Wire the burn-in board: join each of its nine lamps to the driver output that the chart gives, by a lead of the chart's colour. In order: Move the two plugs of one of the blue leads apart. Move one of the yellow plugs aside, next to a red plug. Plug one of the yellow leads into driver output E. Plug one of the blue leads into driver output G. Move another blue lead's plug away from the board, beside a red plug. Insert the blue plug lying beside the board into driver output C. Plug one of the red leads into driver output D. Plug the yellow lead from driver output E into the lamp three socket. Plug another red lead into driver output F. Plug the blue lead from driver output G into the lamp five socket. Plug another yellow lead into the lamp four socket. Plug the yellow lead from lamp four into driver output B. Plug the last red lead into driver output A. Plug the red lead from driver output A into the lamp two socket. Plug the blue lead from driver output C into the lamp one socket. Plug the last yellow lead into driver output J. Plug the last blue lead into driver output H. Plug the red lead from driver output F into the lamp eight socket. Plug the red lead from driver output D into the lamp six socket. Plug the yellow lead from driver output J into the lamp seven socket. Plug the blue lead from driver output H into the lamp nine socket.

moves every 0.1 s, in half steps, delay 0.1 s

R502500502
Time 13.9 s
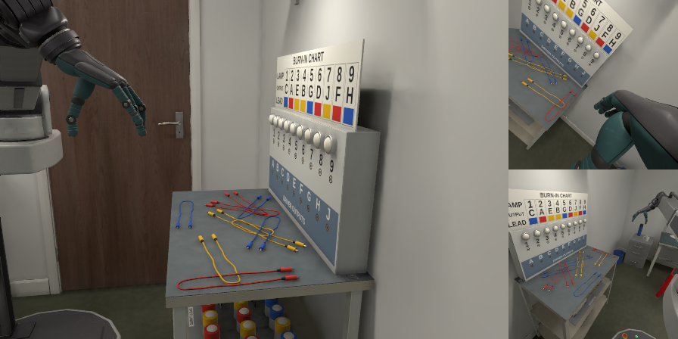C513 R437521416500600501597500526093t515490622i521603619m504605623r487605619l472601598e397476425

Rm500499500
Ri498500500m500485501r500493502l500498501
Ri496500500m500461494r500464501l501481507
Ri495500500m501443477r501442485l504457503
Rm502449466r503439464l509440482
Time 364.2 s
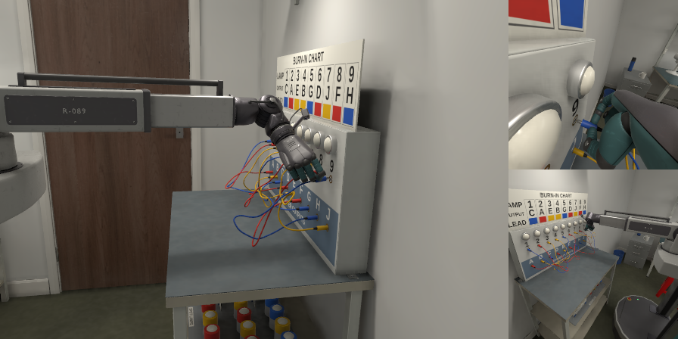C513 R542560476547588508517499401000t518538605i522557604m507532570r492529563l483531556e486518490

R508500500500500502500
R508500500
R506500500
R506500500t502513492i500489493l500500501
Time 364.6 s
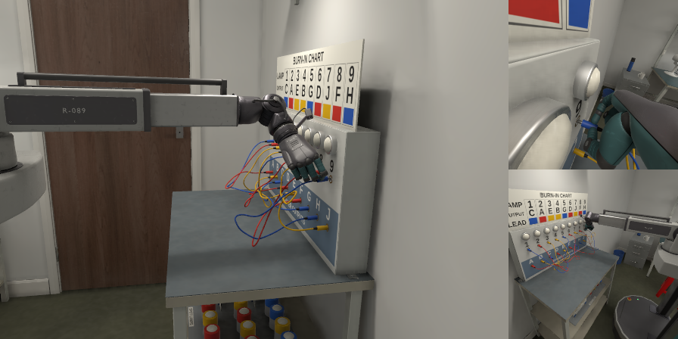C513 R543560477546589507517499401000t517538605i522557604m507532570r492529563l483531556e488517491

R506500500t502515490i500487491
Rt503512492i501489493
Rt503514490i502487491l501500501
Rt503517488i503485489
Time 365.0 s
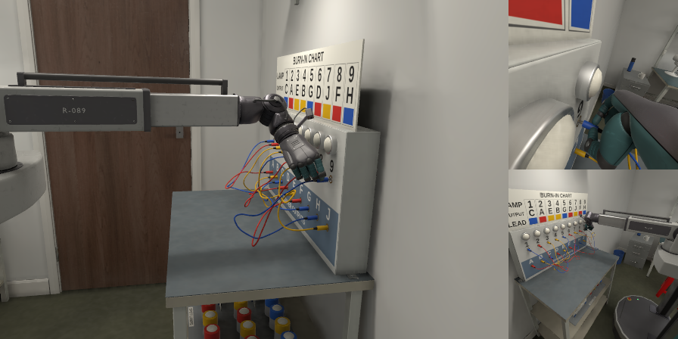C513 R543560477546589507517499401000t516538605i519557604m507532570r492529563l483531556e489517491

Rt504519487i504484488
Rt504521484i504482485
R506500500
hold
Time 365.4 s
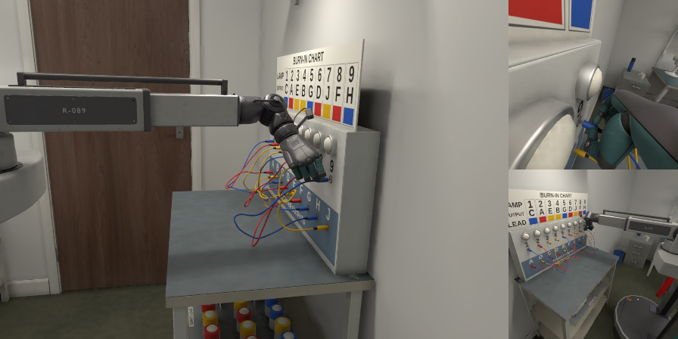C513 R543560477546589507517499401000t517538605i519557604m507532570r492529563l483531556e489517491

R506500498
hold
hold
R508500500
R510500502t504522483i504481484
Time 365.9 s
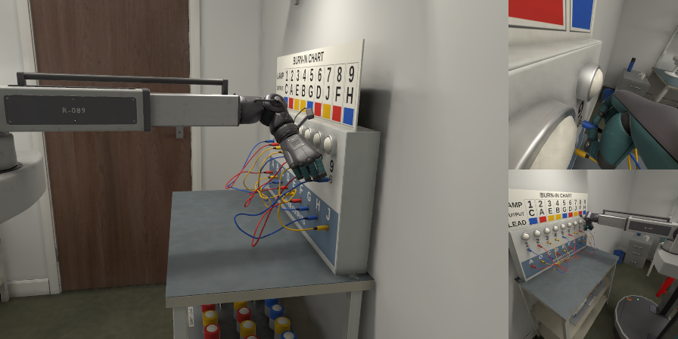C513 R544560477546589507517499401000t516538605i519557604m507532570r492529563l483531556e489517491

R512500502
R512500502
R514502502
R516502501
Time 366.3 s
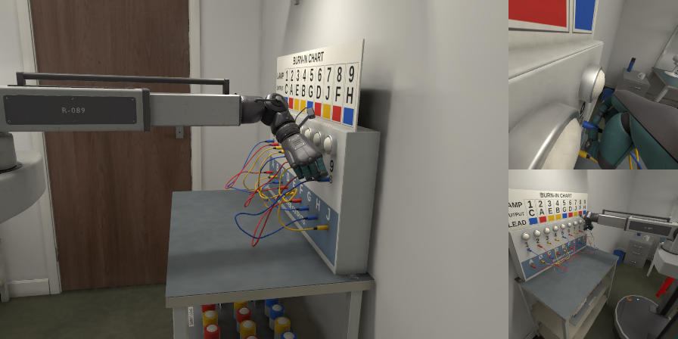C513 R544560477546589507517499401000t516538605i520557604m507532570r492529563l483531556e490517492

R516504501
R516504501
hold
R512502502
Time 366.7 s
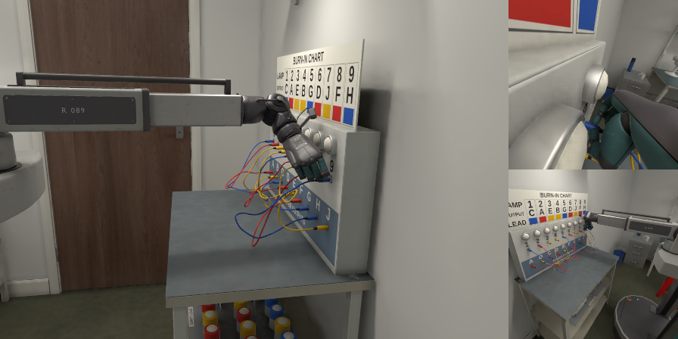C513 R546560477546589507517499401000t514538604i520557604m507532570r492529563l483531556e492517492

hold
hold
R502502500t506517488i503484488
R500502500t502506497i501494497r500500499
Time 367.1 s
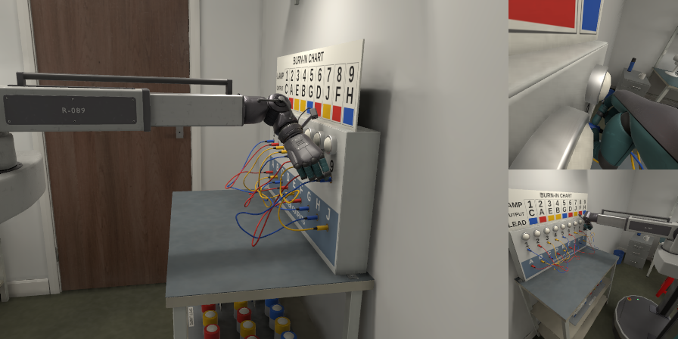C513 R546560477546589507517499401000t514538604i520557604m507532570r492529563l483531556e492517492

Rt499500500i500501500r500500501l501500500
Rt500499500r499500500l499500500
Rt500498500i500501500r500500499l499500500
Ri500501500r500500499l501500500
